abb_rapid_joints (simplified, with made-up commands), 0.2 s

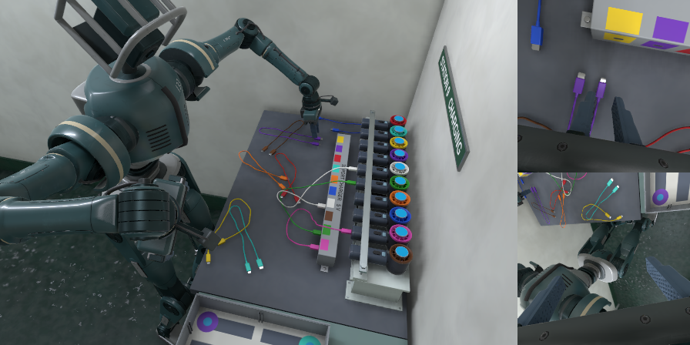R joints -25 117 41 91 -28 105 -166, 355 -313 470, -28 52 -81, 14 -81 -57, 110. L joints 66 88 -97 91 85 -48 12, 379 544 66, 20 2 -98, 11 -99 0, 24. Torso joints 461. Base. Camera 680 -649 1012, -30 65 -69, 91 41 -1
T_ROB_R: MoveAbsJ [-25.4,117.4,41.0,90.6,-27.5,104.6,-166.0], v10, fine, tool0;
T_ROB_R: g_MoveTo 110.0;
T_ROB_L: MoveAbsJ [66.2,87.9,-96.6,91.5,85.2,-48.1,12.2], v10, fine, tool0;
T_ROB_L: g_MoveTo 24.2;
Set_torso [461.4];
Set_base [0.0,0.0,0.0];

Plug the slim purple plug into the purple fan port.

T_ROB_L: MoveAbsJ [64.2,86.1,-97.6,88.4,86.4,-45.3,10.4], v150, fine, tool0;
